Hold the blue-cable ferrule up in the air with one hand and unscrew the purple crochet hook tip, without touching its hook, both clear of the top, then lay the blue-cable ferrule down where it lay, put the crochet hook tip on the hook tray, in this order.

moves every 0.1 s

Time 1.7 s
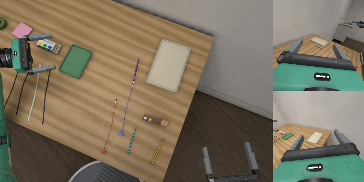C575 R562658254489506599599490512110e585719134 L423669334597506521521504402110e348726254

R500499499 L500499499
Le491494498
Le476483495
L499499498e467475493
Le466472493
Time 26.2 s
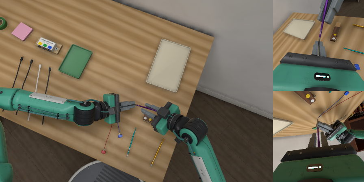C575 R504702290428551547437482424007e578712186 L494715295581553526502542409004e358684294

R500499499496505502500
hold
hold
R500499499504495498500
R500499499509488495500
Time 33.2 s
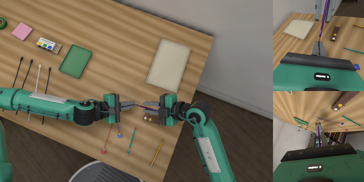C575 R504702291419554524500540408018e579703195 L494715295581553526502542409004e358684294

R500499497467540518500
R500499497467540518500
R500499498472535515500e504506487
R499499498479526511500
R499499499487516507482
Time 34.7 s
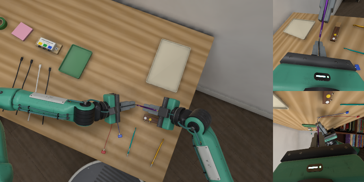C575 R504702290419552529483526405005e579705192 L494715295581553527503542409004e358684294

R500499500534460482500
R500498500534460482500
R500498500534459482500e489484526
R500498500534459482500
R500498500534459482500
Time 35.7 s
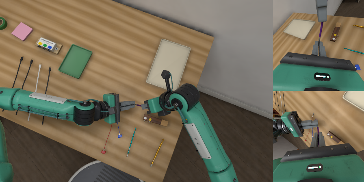C575 R504701291449586506578544546005e574688211 L494715295581552526503542409004e358684294

R499498498534460482500
R500498498534459483500
R500498498533459483500
R500499498533459483500
R500499498533459483500
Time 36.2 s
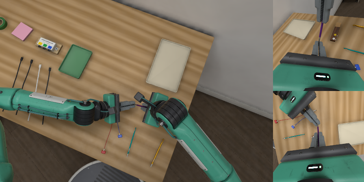C575 R503701291465590527532485593005e579684207 L494715295581553526502542409004e358684294

R500499498533459483500
R500499498533459483500
R500499498533459482500
R501500498533458482500
R501500498533459482500
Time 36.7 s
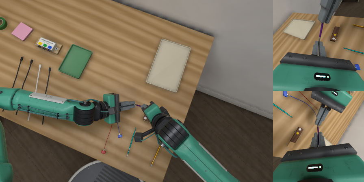C575 R503701290460575554447434553005e587686196 L494715295581553526502542409004e358684294

R501499498533459483500
R501499498532460483500
R501499498530463484500
R502499498527467485500e509492489
R502498498522474488500
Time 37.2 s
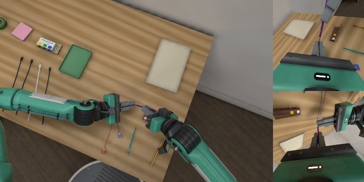C575 R504701290440557557421448468005e593687186 L494715295581553526502542409004e358684294

R502498498515483492500
R501498498508491495500
hold
hold
R501499499500500500513
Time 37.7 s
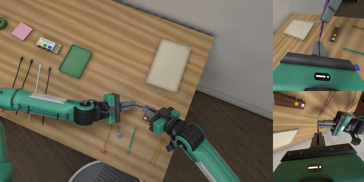C575 R504701290436554554424460449005e593686185 L494715294581552526502542409004e358684294

hold
hold
R500499498497504502500
R500499498491511505500
R499499499484519508500
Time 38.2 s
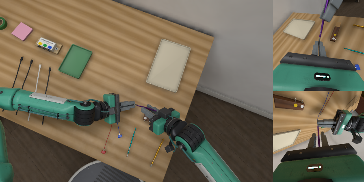C575 R505701290438555556422455457018e594686185 L494715295581553526502542409004e358684294

R498499499478527512500e495499509
R498499499473534514500
R498499499469538516500
R498498500467541518500
R499499500467542518500
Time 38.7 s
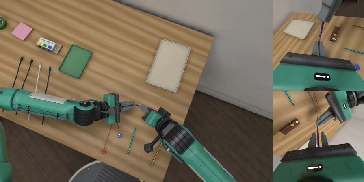C575 R504701290456570557434432533018e590684193 L494715295581553526502542409004e358684294

R500499500466542518500
R500499500466542518500
R500498500467542518500
R500499500467541517500
R500498500467541518500
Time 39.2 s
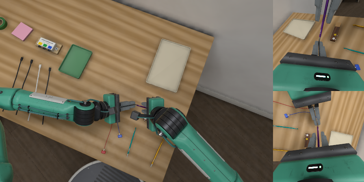C575 R504701290466587536506464593018e582682205 L494715295581553526502542409004e358684294

R500499500467541518500
R501499499467541518500
R501499499467540517500
R501499499468540517500
R500500499467542518500
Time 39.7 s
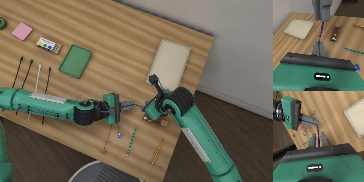C575 R504701291456589512566524571018e576683211 L494715295581553526502542409004e358684294

R501500499467542518500
R501500499467541518500
R501500499467541517500
R501501498467541517500
R501500498467541518500
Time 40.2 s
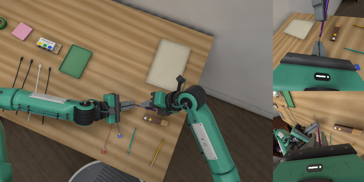C575 R504701291431572504569567473018e576691207 L494715295581553526502542409004e358684294

R501500498468541518500
R500500498467541518500
R501500498467541518500
R500499498467541518500
R500499497467541518500e510513476
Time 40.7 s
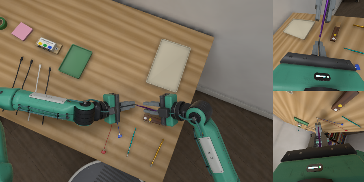C575 R504702291420556521509546412018e582699195 L494715295581553526502542409004e358684294

R500499497467540518500
R500499498468540518500
R500499498471536516500
R499500498478527512500
R499499498486517508482
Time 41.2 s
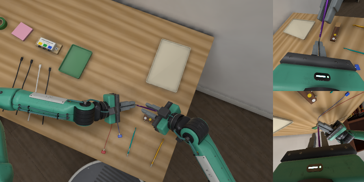C575 R504702290428551547438484423018e587700186 L494715295581553526502542409004e358684294

R500499498493508504500
R501499499
hold
R500499499502497499500
R500499499507492496500
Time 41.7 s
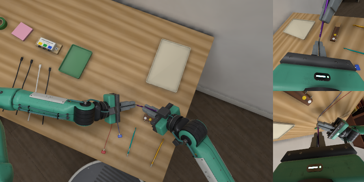C575 R504702290429551548435478428005e587699185 L494715295581553526502542409004e358684294

R500499499514483492500
R501499500523472488500
R501499500530464484500 L500499499
R500499500533461483500
R500498500533460482500
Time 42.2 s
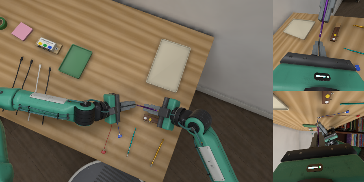C575 R504702290420552530480525405005e583700191 L494715295581553527503542409004e358685294

R500498500534459482500
R500498500534459482500
R500498500534459482500
R500498500534459482500
R500498499534459482500
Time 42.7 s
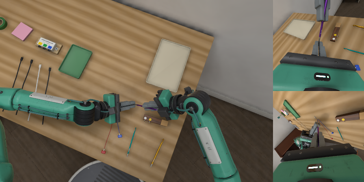C575 R504701291426567506556567451005e578693204 L494715295581552526503542409004e358684294

R500498499534459483500
R500498499534459482500
R500498499533460483500e495488510
R500498499534459482500
R500498498533459483500
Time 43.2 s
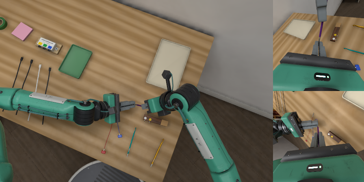C575 R504701291448585506578544544005e575685210 L494715295581552526502542409004e358684294

R500498498533459483500
R500498498533459482500
R500498498533460482500
R500499498534459483500
R500499498533459483500
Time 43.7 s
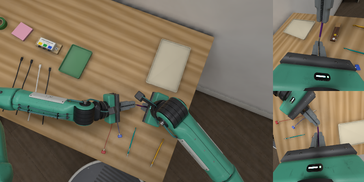C575 R503701291465589529526479594005e580681207 L494715295581553526502542409004e358684294

R500499498533459483500
R500499498533459482500
R501499497533459482500
R501499497533459482500
R501500498533459483500
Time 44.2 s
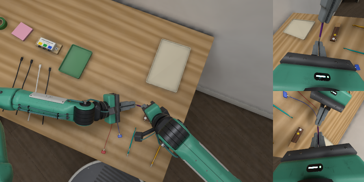C575 R504701290462577552456436563005e588684196 L494715295581553526502542409004e358684294

R501499498533459482500
R501499498532460482500
R501499498531462483500
R502499498528466485500e507498488
R502498498522473488500
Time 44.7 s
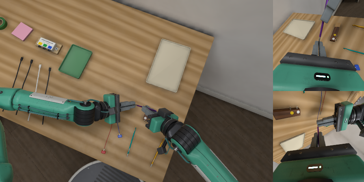C575 R504701290441557557420448470005e593685186 L494715295581553526502542409004e358684294

R502498499516481491500
R501498499508490495500
hold
R501498498
hold
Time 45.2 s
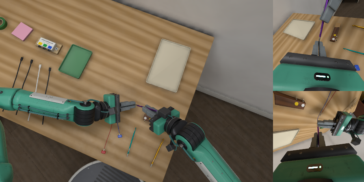C575 R504701290435554554424460449005e594685185 L494715295581552526502542409004e358684294

R501498498500500500513
hold
hold
hold
R500500499499502501500
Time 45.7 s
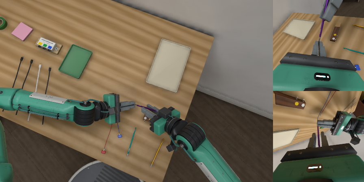C575 R505701290435554554424460449018e594685185 L494715295581553526502542409004e358684294

R500500499495507503500
R499500499489513506500
R498499499482523510500e497500506
R498498499476530513500
R499499499471535515500
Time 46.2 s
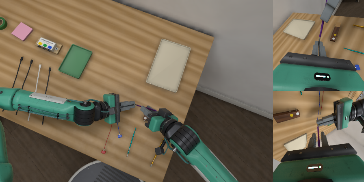C575 R504701290447562558422438494018e593685187 L494715295581553526502542409004e358684294

R499499499468539517500
R499499500467541517500
R498498500467542518500
R499498500467542518500
R499499500467541518500
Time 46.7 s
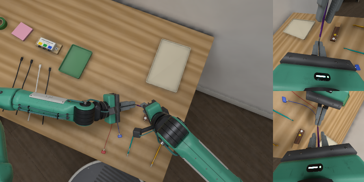C575 R504701290464581547471443577018e587682199 L494715295581553526502542409004e358684294

R500499500466542518500
R500499500466542518500
R501498500467541518500
R501499499467540517500
R501499499467540517500
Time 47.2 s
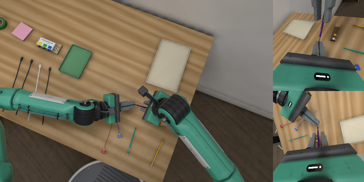C575 R504701291462590522542495590018e579681209 L494715295581553526502542409004e358684294

R500499499467541517500
R501500499467542518500
R501500500468542518500
R501500499468541517500
R501500499467540517500
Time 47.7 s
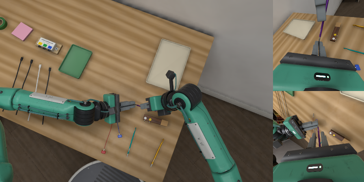C575 R504701291440580503580559514018e576685210 L494715295581553526502542409004e358684294

R501500499467540518500
R501500498467541518500
R501500498467542518500
R501500498467542518500e507521479
R500500497467541518500
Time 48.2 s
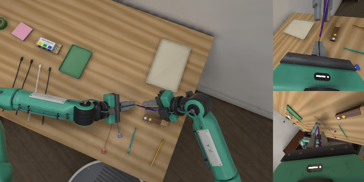C575 R504701291422561513534560427018e579695201 L494715295581553526502542409004e358684294

R500500497467541518500
R501499498467541518500
R501500498467541518500
R500500497467540518500
R499499497468540518500
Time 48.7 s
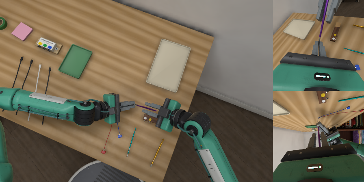C575 R505702290422551537463511408018e586699188 L494715295581553526502542409004e358684294

R499498498474533515500
R499499498481523511482
R500499499489513506500
hold
hold
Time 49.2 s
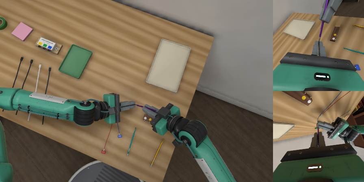C575 R504702290430551549433477429005e589697185 L494715295581553526502542409004e358684294

hold
R500499499504495498500
R500499499509489495500
R500499499517478490500
R501500500526468486500e489508513
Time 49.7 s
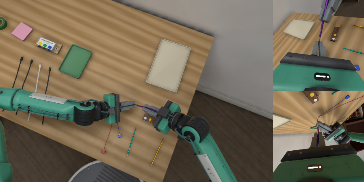C575 R504701290424550541451497413005e588698186 L494715295581553526502542409004e358684294

R501500500531462483500
R500499500533460482500
R500498500534460482500
R500499500534459482500
R500499500534459482500
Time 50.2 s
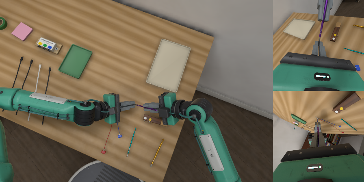C575 R504701291420559515527556421005e581697197 L494715295581553527503542409004e358684294

R500498500534459482500
R500498500534459482500
R500498500533460482500
R500498499534459482500
R500498499534459483500
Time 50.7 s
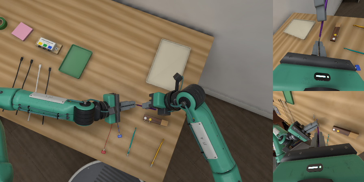C575 R504701291438578503579562504005e576687208 L494715295581552526502542409004e358684294

R500498499534459483500
R500498499533459482500
R500498498533460482500
R500498498533460483500
R500499498533459483500
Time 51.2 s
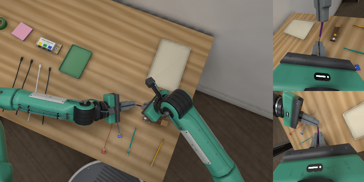C575 R504701291460590517555509583005e577681210 L494715295581552526502542409004e358684294

R500499498534459483500
R500499498533459483500
R500499498533459482500
R500499498533459482500
R500499497534459482500
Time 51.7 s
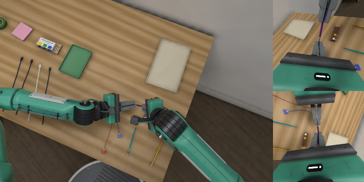C575 R504701290466584542488452587005e584681203 L494715295581553526502542409004e358684294

R501500497534458482500
R501500498533458482500
R501500498533459482500
R501499498533460482500
R501499498531461483500
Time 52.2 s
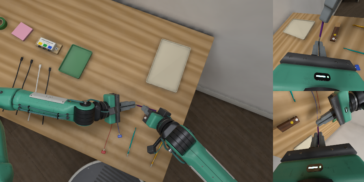C575 R504701290452565559426434513005e592684190 L494715295581553526502542409004e358684294

R501499498529464484500
R502499498526469486500e505499490
R502498498520476489500
R502498499512485492500
R501498499506493496500
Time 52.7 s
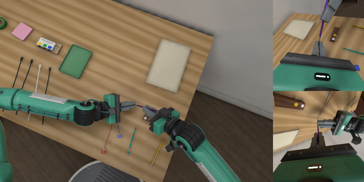C575 R505701290436554555423458451005e594685185 L494715295581553526502542409004e358684294

hold
hold
R501498498500500500513
hold
hold
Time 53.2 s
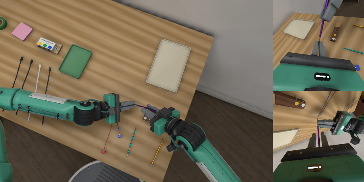C575 R505701290435553554424460449018e594685185 L494715295581553526502542409004e358684294

hold
R500500499499501500500
R499500499495506502500
R499499499490513505500
R499498499482522509500e496504506
R498499499476530513500e492510509
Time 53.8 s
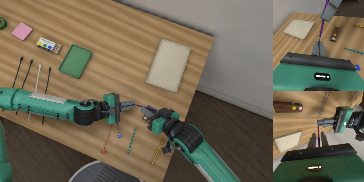C575 R505701290440556557421452463018e594685186 L494715295581553526502542409004e358684294

R498500499471536516500
R499498499469539517500
R499499500467540517500
R499499500467541518500
R499499500467542518500e486490526
